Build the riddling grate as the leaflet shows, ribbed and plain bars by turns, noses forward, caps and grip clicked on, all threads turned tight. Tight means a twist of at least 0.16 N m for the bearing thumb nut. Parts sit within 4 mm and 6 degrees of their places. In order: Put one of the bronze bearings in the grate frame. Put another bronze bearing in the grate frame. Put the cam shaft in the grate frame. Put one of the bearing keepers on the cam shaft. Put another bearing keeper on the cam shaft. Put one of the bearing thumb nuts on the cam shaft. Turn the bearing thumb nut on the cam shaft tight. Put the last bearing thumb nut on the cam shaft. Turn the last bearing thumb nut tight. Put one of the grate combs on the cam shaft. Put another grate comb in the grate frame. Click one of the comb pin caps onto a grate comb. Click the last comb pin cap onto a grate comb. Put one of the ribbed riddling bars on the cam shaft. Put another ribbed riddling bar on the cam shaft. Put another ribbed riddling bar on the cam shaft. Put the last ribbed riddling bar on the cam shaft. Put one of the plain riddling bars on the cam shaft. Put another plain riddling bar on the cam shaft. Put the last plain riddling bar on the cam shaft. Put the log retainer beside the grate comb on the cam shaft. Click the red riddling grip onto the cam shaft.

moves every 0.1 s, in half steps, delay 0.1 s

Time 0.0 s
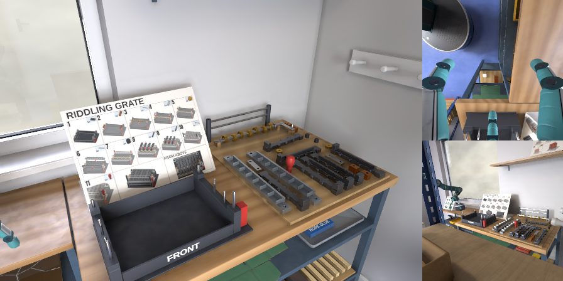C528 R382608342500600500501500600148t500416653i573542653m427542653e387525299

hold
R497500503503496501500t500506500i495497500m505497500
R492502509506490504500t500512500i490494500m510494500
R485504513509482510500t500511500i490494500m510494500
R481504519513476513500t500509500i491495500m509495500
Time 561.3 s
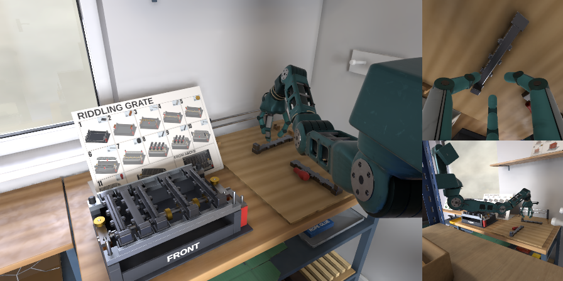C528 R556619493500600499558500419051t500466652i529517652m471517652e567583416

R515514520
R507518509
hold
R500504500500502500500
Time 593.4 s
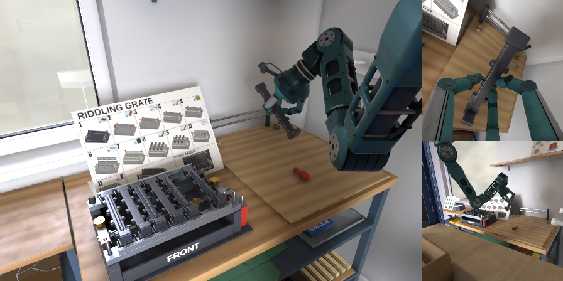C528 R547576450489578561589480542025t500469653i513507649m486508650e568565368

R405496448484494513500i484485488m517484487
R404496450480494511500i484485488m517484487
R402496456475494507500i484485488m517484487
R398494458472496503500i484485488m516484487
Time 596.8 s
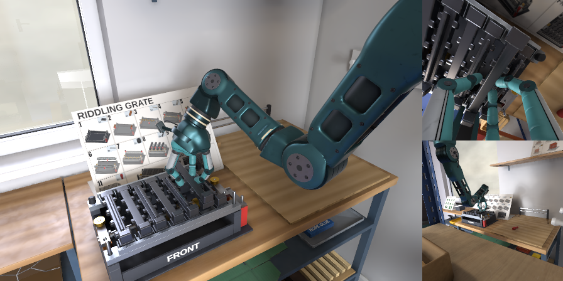C528 R486604401496600505586501550025t500469653i513507650m486508650e545565359

R499504502497500501500i490484491m511483490
R499506502i490484491m511483490
R500506500499500502500i490484491m511483490
R503506499i490484491m511483490
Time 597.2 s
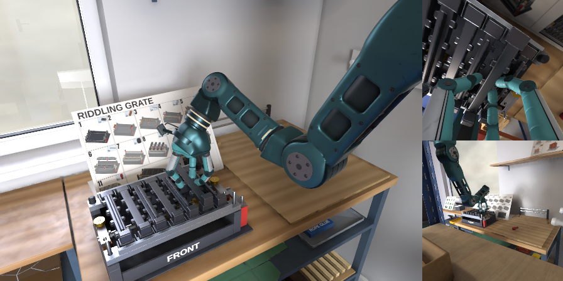C528 R486606402496600504586502550025t500469653i513508650m486508650e545565359

R504504495i490484491m511482490
R504504495i490484491m511482490
R502504494i490484491m511482490
R501506498i490484491m511482490
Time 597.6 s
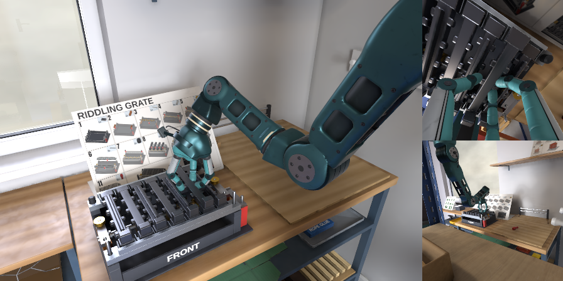C528 R486608401495600504586503550025t500469653i513508650m486508650e546566358

R500504500i490484491m511482490
Ri490484491m511482490
R500500500i490484491m511482490
Ri490484491m511482490
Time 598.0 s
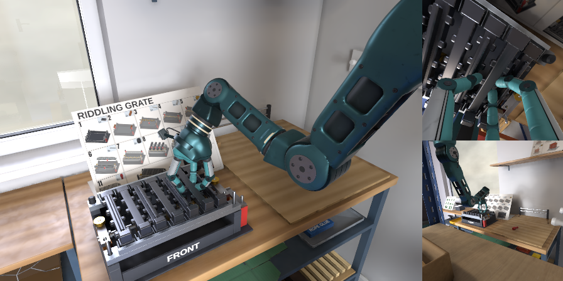C528 R486609401495600504586503550025t500469652i513508650m486508650e546566358

Ri490484491m511482490
R500496500i490484491m511482490
Ri490484491m511482490
Ri490484491m511482490
Ri490484491m511482490
R500500500t500523490i493492495m507489494
Rt500504499i499498499m501498499
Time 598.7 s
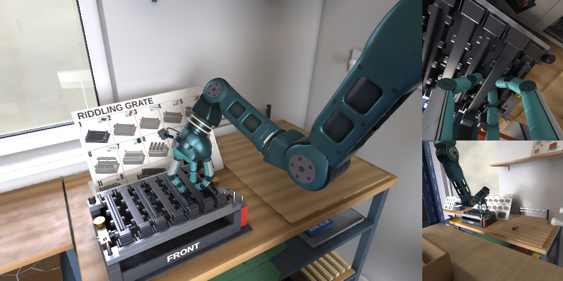C528 R486609401495600503586503550025t500469652i513508650m486508650e546566358

Rt500499500i501500500m499500500
Rt500499500i501501500m498501500
Rt500499500i502501500m498501500
Rt500498500i502501500m497502501
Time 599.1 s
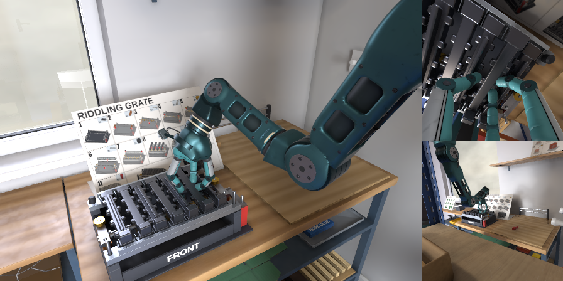C528 R486609401495600504586503550028t500467653i514508650m486508650e546566358

Rt500497500i503502500m496502501
Rt500496500m496502501
Rt500496500m495503501
Rt500496500
Rm495503501
Rt500496500
R501496498t500496501
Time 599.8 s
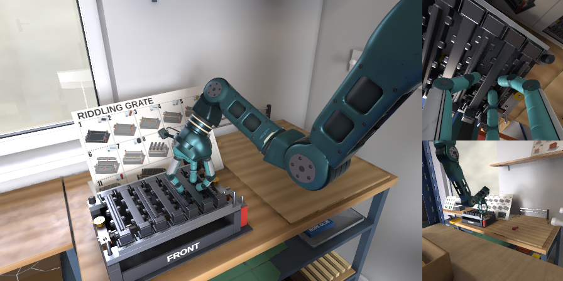C528 R486609401495600504586503550033t500466652i517510650m483510649e546566358

R502484496m495503502
R503468503500502500500t500502501i502501502m498501503
R507452518499506502500t500510500
R517448542497514507500t500512500i502501502m502499501
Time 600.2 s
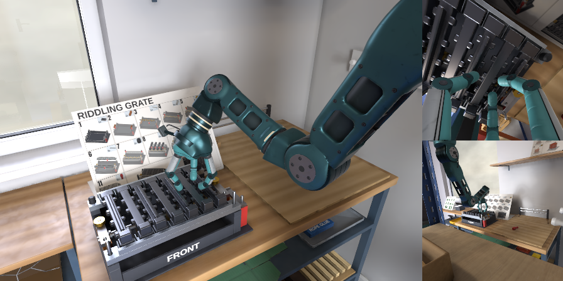C528 R487606401495600503587503550039t500463653i518510650m478513651e546566359

R529456569492528514500t500507500i500500501m501499500
R539468593490540518500t500507497i489494495m513493495
R543478603491548522500t500503500i500500501m501499500
R544486606493552525500t500505499i495497498m505497498
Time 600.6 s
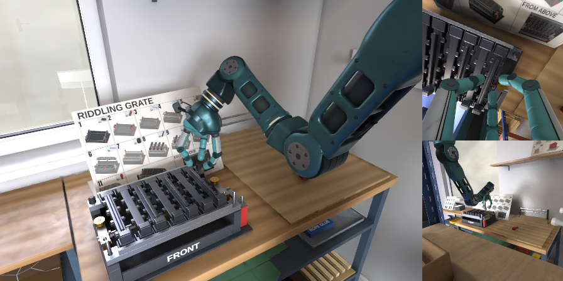C528 R492597414487599501594512533029t500475652i518510652m481511652e548564366

R545492604495552526500t500497501i506503502m495503502
R545494604498552525500t500500501i504502501
R545496604502552527500
R544498606504552526500
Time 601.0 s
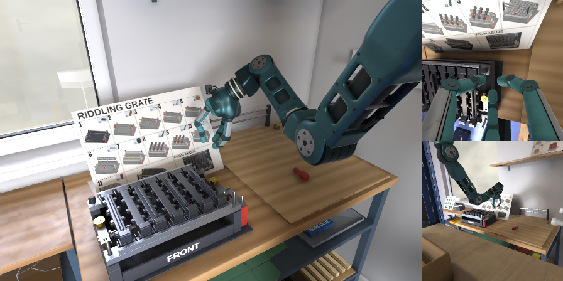C528 R501594436469595504595531496027t500476652i518510652m482510652e554562372

R545500604507552525500
R543502603509552524500
R541504602511552524500
R540502604514552523500
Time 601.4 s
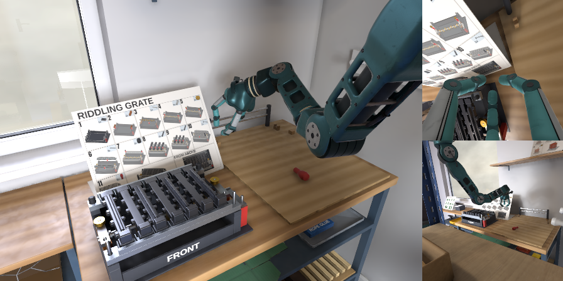C528 R510594458457588521580548464029t500477653i519511652m481511652e560561375

R540502604517554522500
R539504602520552519500
R537508596521550518500
R534508589518544514500
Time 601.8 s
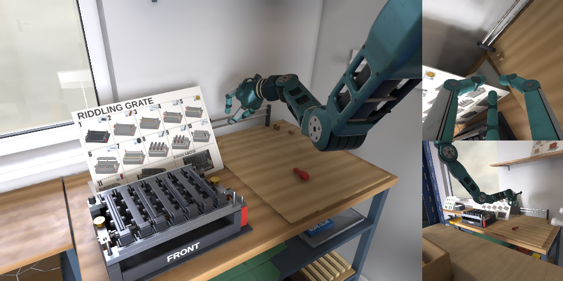C528 R518594480455577546554564445029t500477653i519511652m481511652e561559379

R528510573514532508500
R521508557509518504500
R516508544506510501500
R512508533
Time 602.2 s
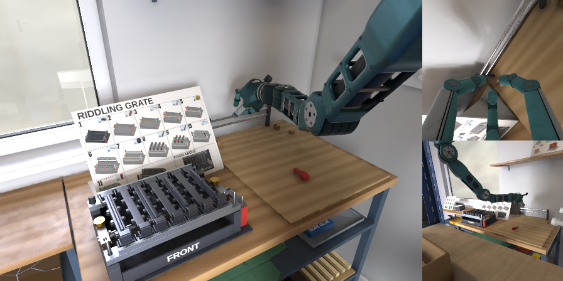C528 R525596497462569562535573441029t500477653i519511652m481511652e560554387

R506510522500502500500
R504506515500502500500
hold
hold
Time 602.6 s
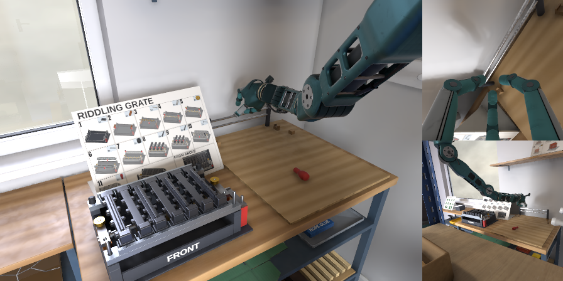C528 R527597502464568564533573441029t500477653i519511652m481511652e560547393

hold
hold
hold
R500502500
hold
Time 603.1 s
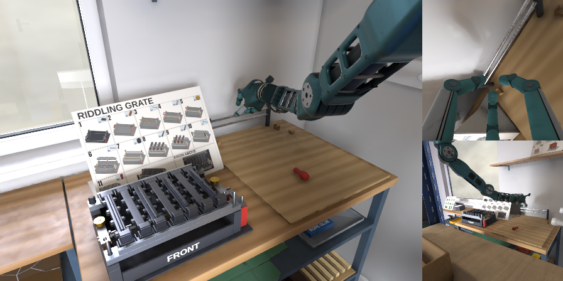C528 R527598502464568564533573441029t500477653i519511652m481511652e560547394

hold
R498500499
hold
hold
Re500512496
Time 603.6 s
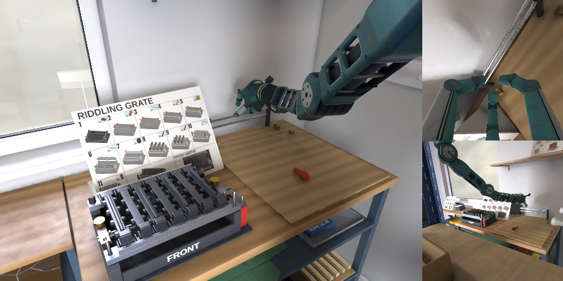C528 R527598502464568564533573441029t500477653i519511652m481511652e560547394

Re501520494
Re501524492
R499498502e501524492
Re501528492
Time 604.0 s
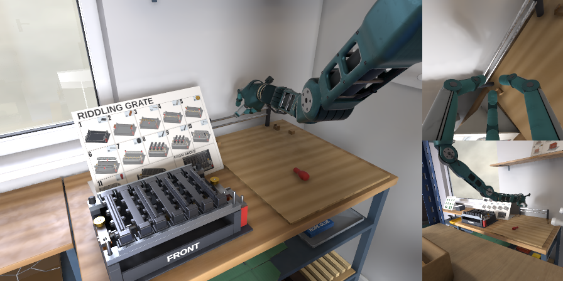C528 R527598502464568564533573441029t500477653i519511652m481511652e560550393

R500498500e501532492
Re502534490
Re501538492
Re501540492
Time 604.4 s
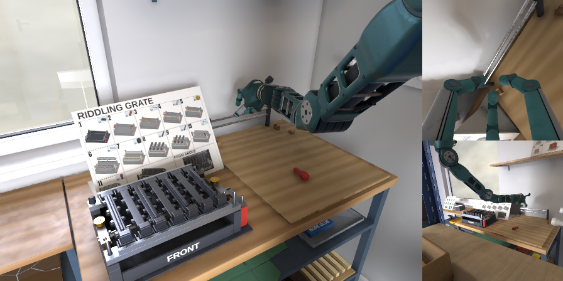C528 R527598502464568564533573441029t500477653i519511652m481511652e560557391

Re501540494
Re500540496
Re502542496
Re501544498
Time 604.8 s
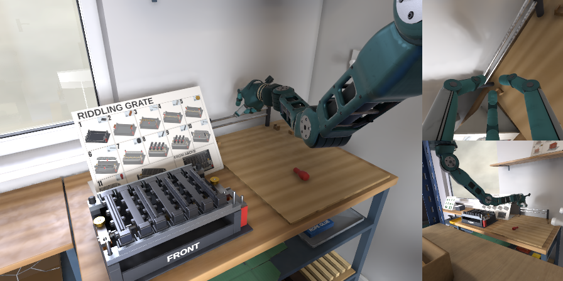C528 R527598502464568564533573441029t500477653i519511652m481511652e561565390

Re500544500
Re500542500
Re499540502
Re500540504
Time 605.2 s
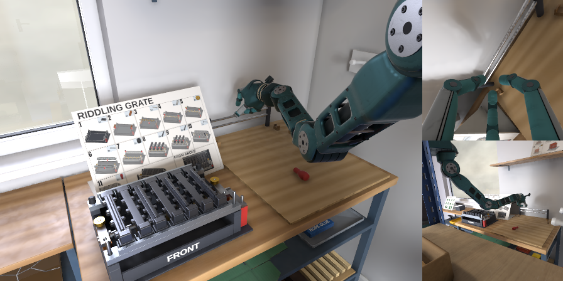C528 R527598502464568564533573441029t500477653i519511652m481511652e561574389

Re500540504
Re499538506
Re499536506
Re499534508
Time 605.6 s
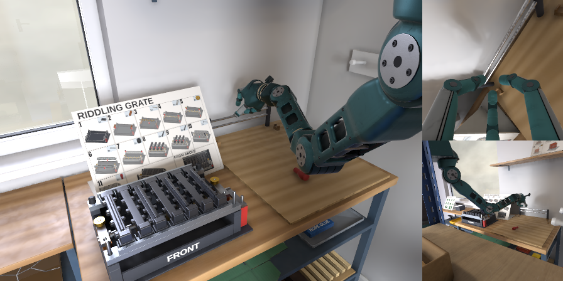C528 R527598502464568564533573441029t500477653i519511652m481511652e560582390

Re499534508
Re499534508
Re498534510
Re500532511
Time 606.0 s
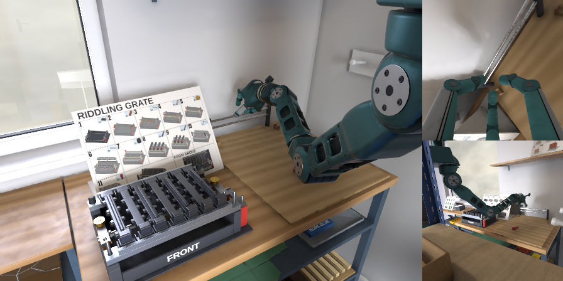C528 R527598502464568564533573441029t500477653i519511652m481511652e560589392

Re500530511
Re499530513
Re499530513
Re499530513
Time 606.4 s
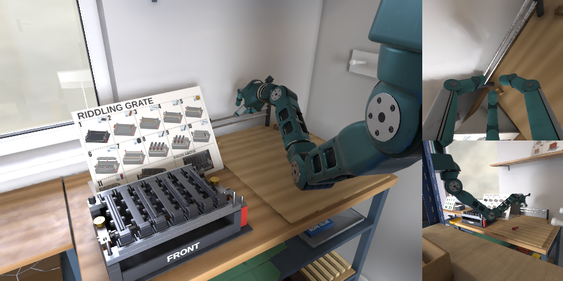C528 R527598502464568564533573441029t500477653i519511652m481511652e560596394

Re499528513
Re498528514
R500500500e498528514
Re498528514
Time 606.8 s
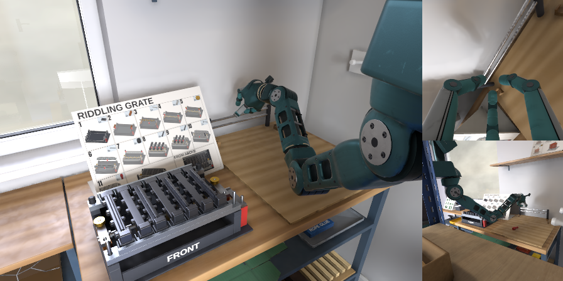C528 R527598502464568564533573441029t500477653i519511652m481511652e560602397

Re498524514
Re499520513
Re500516511
R500502500e499514508
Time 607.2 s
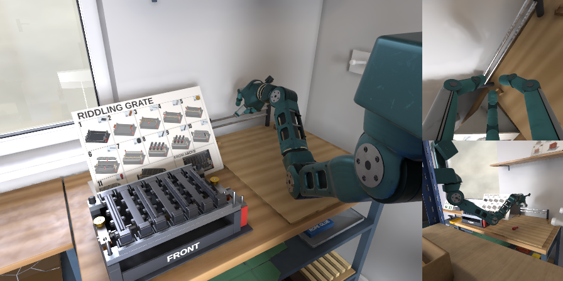C528 R527597502464568564533573441029t500477653i519511652m481511652e559607400

Re499512508
Re499510506
Re499508506
hold
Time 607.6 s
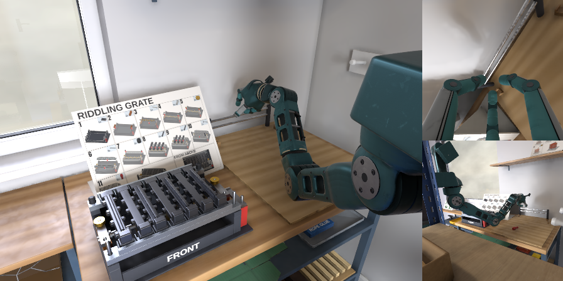C528 R527598502464568564533573441029t500477653i519511652m481511652e559610401

Re499506502
hold
hold
hold
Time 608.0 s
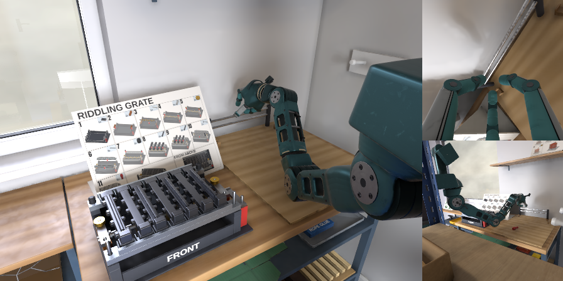C528 R527598502464568564533573441029t500477653i519511652m481511652e559611402

hold
R514500508503504493500
R531498520507508483500
R548496531514512473500
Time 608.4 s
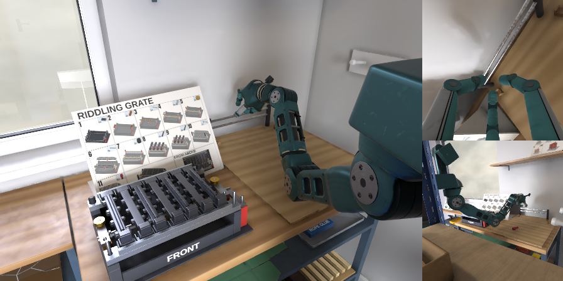C528 R528598503466568565534573441029t500477653i519511652m481511652e559610402

R559494534518516464500
R573490538520520454500
R582482537521522446500
R585474534523524442500
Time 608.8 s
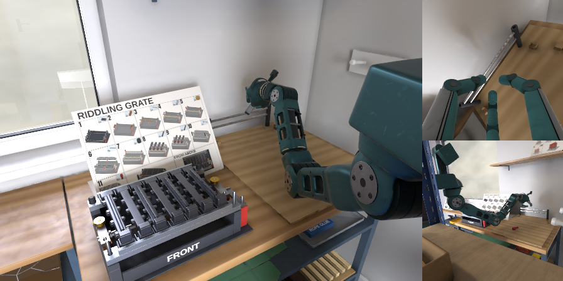C528 R540596510490566575546570445029t500477653i519511652m481511652e560609404

R584468527521522441500
R579464523519522441500
R576458520517522440500
R568454514515520439500
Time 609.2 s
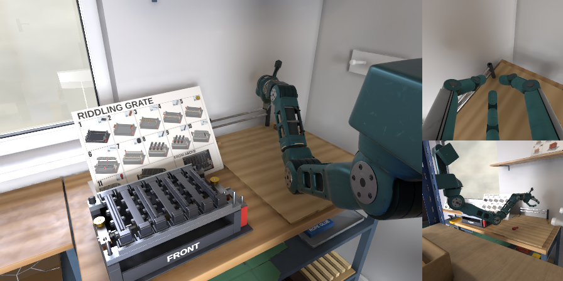C528 R559589517528550582563555445029t500477653i519511652m481511652e560607405

R563450510513520438500
R557446505513520438500
R550442504512520437500
R543440501510520437500
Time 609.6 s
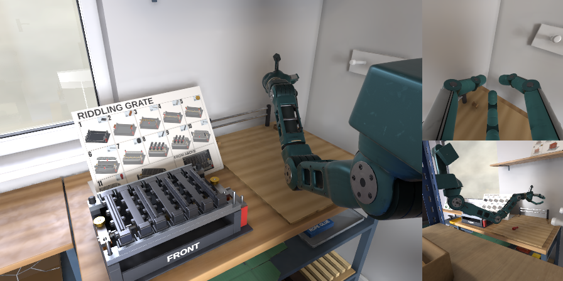C528 R573578519556523580574530440029t500477653i519511652m481511652e560605406

R535438500507518438500
R527438498505518437500
R519436497505518437500
R511440496503518436500
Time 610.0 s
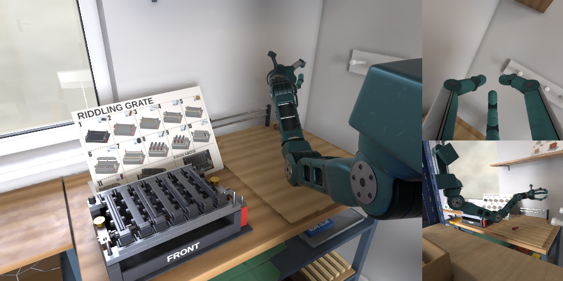C528 R582564519569489571572499430029t500477653i519511652m481511652e560602408

R502438494503518436500
R495440496503518438500
R488442497503518438500
R479446498501518437500
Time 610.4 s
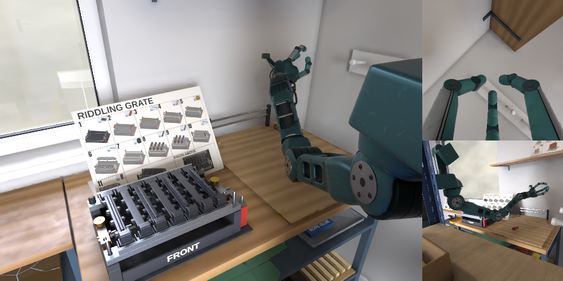C528 R582550518565456562555471422029t500477653i519511652m481511652e560600409

R472448499499518436500
R467454501499518436500
R462458501499516436500
R457464503498516438500
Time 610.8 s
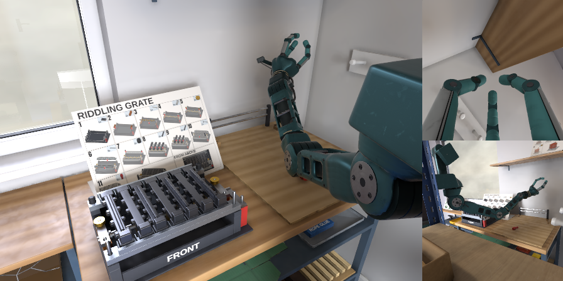C528 R577539517546430555526452416029t500477653i519511652m481511652e560597411

R455470504498518438500
R449476507496518437500
R446482509497516436500
R439488515497510436500
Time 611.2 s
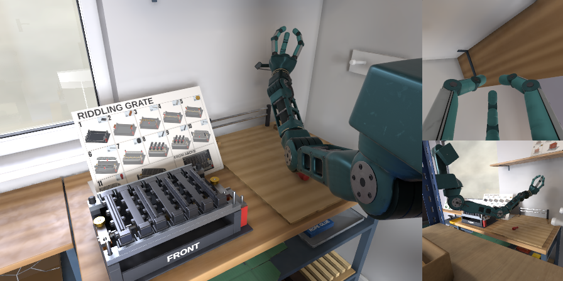C528 R566532518518416552492446416029t500477653i519511652m481511652e560594412

R430494520500502439500
R416498514505482452500
R407498499511462465500
R413500476517460466500
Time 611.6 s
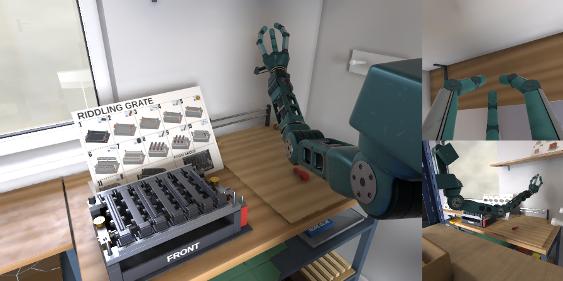C528 R550530521482416551471455415029t500477653i519511652m481511652e560590414

R422502458522470459500
R434518461521490450500
R439532474520506443500
R445544485518514438500
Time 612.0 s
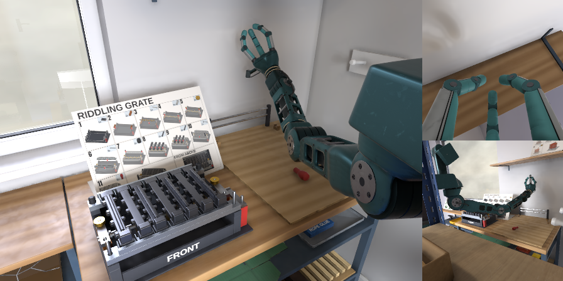C528 R533532514449421534478474406029t500477653i519511652m481511652e562589414

R449548491518514438500
R457554494518516438500
R465554496516514442500
R479538498509510463500
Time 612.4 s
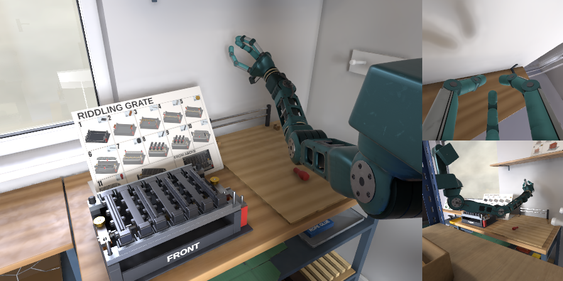C528 R521542512423445532462500408029t500477653i519511652m481511652e562591414

R492514499504504486500
hold
hold
hold
